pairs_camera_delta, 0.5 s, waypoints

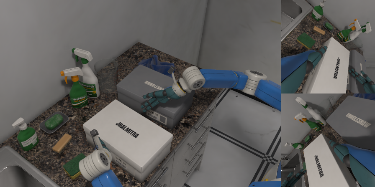R 30 68 1205, -69 65 -30, -30 11 95, 29, tips 55 104 74, 26 141 100, 4 154 102. L -81 166 1099, 64 -35 68, 60 -32 -73, 27, tips 56 -104 74, 26 -140 102, 4 -153 102. Base. Camera 1972, 0 -73 -69

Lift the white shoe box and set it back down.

R: position x=+15 y=+16 z=-19 rotation rx=-1.8 ry=-5.2 rz=-2.1 grip=-2 thumb thumb_x=+0 thumb_y=+0 thumb_z=+0 index index_x=+1 index_y=+2 index_z=-3 middle middle_x=+0 middle_y=+0 middle_z=+0 | L: position x=+18 y=+9 z=-11 rotation rx=+0.0 ry=+0.5 rz=+0.3 grip=+1 thumb thumb_x=+0 thumb_y=+0 thumb_z=+0 index index_x=+1 index_y=-3 index_z=-4 middle middle_x=+0 middle_y=+0 middle_z=+0 | base forward=+0 left=+0 turn_left=+0.0
